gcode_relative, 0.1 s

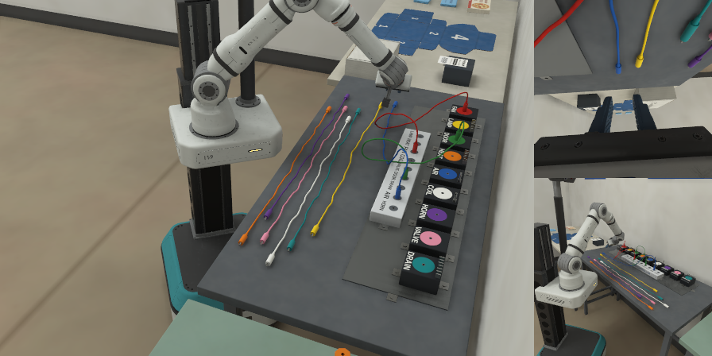R 94 628 112, -64 41 -65, -55 -84 1, 29. Base. Camera 1651 -252 994, -78 21 -59, 26 96 0

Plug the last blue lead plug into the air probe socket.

G91 G1 X-5.7 Y3.2 Z-13.7 A0.8 B1.0 C-1.5 S29.1
